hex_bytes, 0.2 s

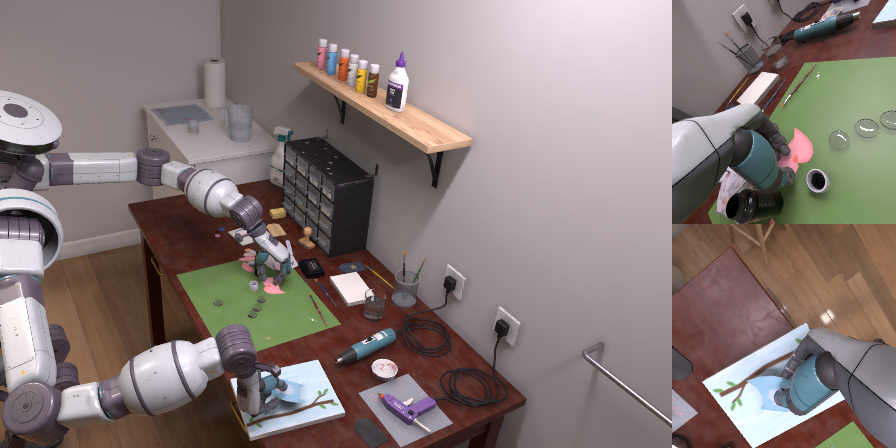R -53 1161 1099, 55 54 63, -36 84 -41, 4, tips 21 40 153, 24 76 155, 9 54 92. L -126 1201 1652, -13 99 2, -99 -13 7, 21, tips 21 -37 153, 30 -79 155, 6 -79 154. Camera 1976, 4 51 86, 100 -8 0

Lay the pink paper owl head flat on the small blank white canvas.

80A89D700800800800F668008008008017EC7FE8008008008017F7831800800800D2A800800800800800800800800800
